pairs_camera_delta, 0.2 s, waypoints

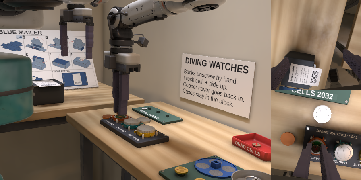R -44 56 851, -3 98 20, 55 18 -81, 19. L -221 -133 1088, -3 98 20, 78 15 -61, 128. Base. Camera 277, 3 -98 -20

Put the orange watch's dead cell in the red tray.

R: position x=+40 y=-11 z=-23 rotation rx=-0.1 ry=-0.1 rz=-0.1 grip=-1 | L: position x=+0 y=+0 z=+0 | base forward=+0 left=+0 turn_left=+0.0
